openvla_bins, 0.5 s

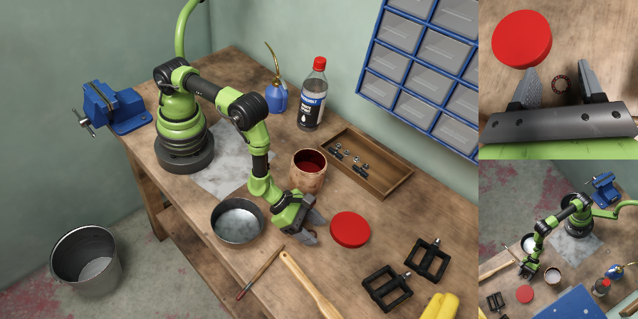R 183 175 882, 74 65 15, -46 66 -59, 52. Camera 795, 0 -67 -74

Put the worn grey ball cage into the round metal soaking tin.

128 129 128 128 128 127 0
